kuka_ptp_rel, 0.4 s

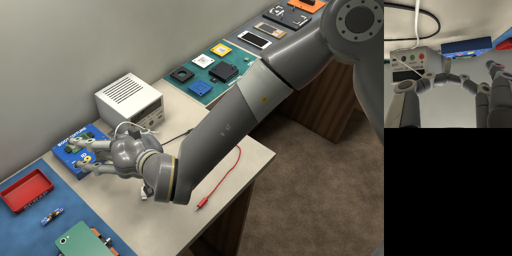R joints 27 53 53 117 57 -75 -111, 763 81 89, 89 -18 -42, 26 96 14, 0, tips 0 -14 158, 30 95 176, 0 8 160, -30 95 176. Torso joints 669. Camera 251 394 754, 43 -52 -74, -77 -64 0

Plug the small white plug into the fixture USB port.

PTP_REL {A1 -4.03, A2 4.08, A3 -4.65, A4 -5.38, A5 -5.47, A6 -5.06, A7 -1.20}
SET_index({index_x 0.0, index_y -0.9, index_z -0.1})
SET_middle({middle_x 0.0, middle_y 1.3, middle_z 0.6})
SET_ring({ring_x 0.0, ring_y -0.9, ring_z 0.3})
